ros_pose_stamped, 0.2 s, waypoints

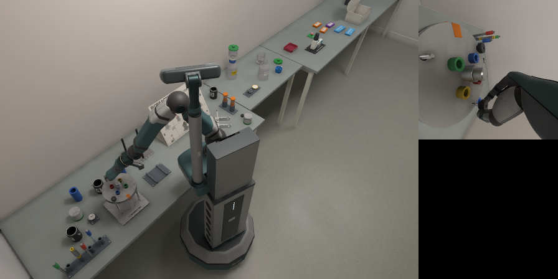R 219 552 222, 58 28 -77, -44 90 0, 8, tips 15 31 124, 15 63 125, 7 44 63. Base. Camera -773 521 1502, 56 -33 -76, -50 -87 0
pose: {position: {x: 0.2192, y: 0.5521, z: 0.2215}, orientation: {x: -0.214, y: 0.915, z: 0.077, w: 0.333}}
gripper: {position: 0.0082}
thumb: {thumb_x: 0.0152, thumb_y: 0.0306, thumb_z: 0.1240}
index: {index_x: 0.0154, index_y: 0.0633, index_z: 0.1254}
middle: {middle_x: 0.0067, middle_y: 0.0442, middle_z: 0.0632}
base: {forward: 0.0000, left: 0.0000, turn_left: 0.000}

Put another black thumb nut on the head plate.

pose: {position: {x: 0.2188, y: 0.5514, z: 0.2133}, orientation: {x: -0.213, y: 0.915, z: 0.076, w: 0.335}}
gripper: {position: 0.0000}
thumb: {thumb_x: 0.0164, thumb_y: 0.0463, thumb_z: 0.1192}
index: {index_x: 0.0178, index_y: 0.0475, index_z: 0.1204}
middle: {middle_x: 0.0067, middle_y: 0.0442, middle_z: 0.0631}
base: {forward: 0.0001, left: 0.0000, turn_left: 0.000}
